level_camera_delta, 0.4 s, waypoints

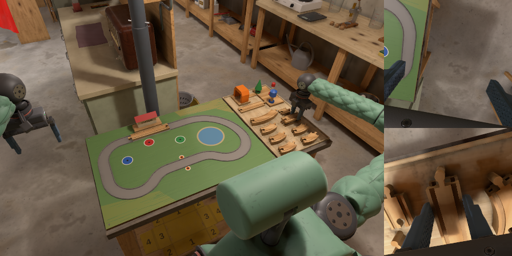R 542 921 1082, 0 100 0, 42 0 -91, 39. L -504 602 583, 0 100 0, -91 0 -42, 110. Base. Camera 965, -1 68 73, 100 2 0

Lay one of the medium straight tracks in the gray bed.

R449445498499528500486 L500500500 B500500500
